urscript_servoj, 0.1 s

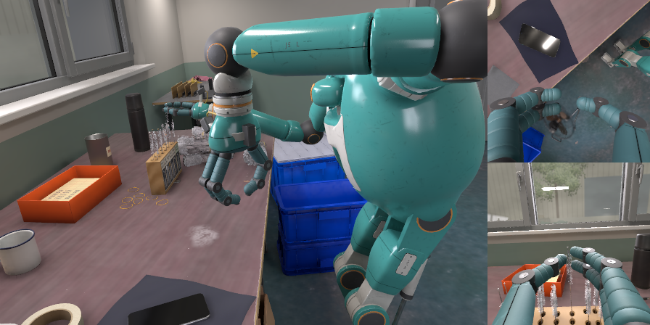R joints 29 20 -3 103 -28 -27 134, 654 -285 1010, 99 -8 13, -8 -100 1, 5, tips 0 -11 145, 12 10 147, -12 11 147. L joints 41 102 -23 110 103 -88 66, 383 442 999, 2 -1 -100, -77 -64 -1, 20, tips 0 19 130, 12 -18 131, -12 -18 131. Torso joints 464. Base. Camera 345 1010 1273, 5 -94 -35, -100 -2 -8
servoj([0.5061, 0.3486, -0.0480, 1.8059, -0.4923, -0.4762, 2.3417]) # right
rq_move(246) # right
set_thumb([0.000, -0.011, 0.145]) # right
set_index([0.012, 0.010, 0.147]) # right
set_middle([-0.012, 0.011, 0.147]) # right
servoj([0.7128, 1.7830, -0.3999, 1.9174, 1.7913, -1.5399, 1.1556]) # left
rq_move(215) # left
set_thumb([0.000, 0.019, 0.130]) # left
set_index([0.012, -0.018, 0.131]) # left
set_middle([-0.012, -0.018, 0.131]) # left
set_torso([0.464])
set_base([0.000, 0.000, 0.0000])

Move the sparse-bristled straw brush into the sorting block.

servoj([0.4930, 0.3091, -0.0310, 1.7521, -0.5258, -0.4195, 2.3464]) # right
rq_move(255) # right
set_thumb([0.000, -0.001, 0.141]) # right
set_index([0.012, 0.001, 0.143]) # right
set_middle([-0.012, 0.003, 0.144]) # right
servoj([0.7120, 1.7851, -0.3991, 1.9179, 1.7927, -1.5381, 1.1550]) # left
set_thumb([0.000, 0.020, 0.130]) # left
set_index([0.012, -0.017, 0.131]) # left
set_base([0.000, 0.000, 0.0001])
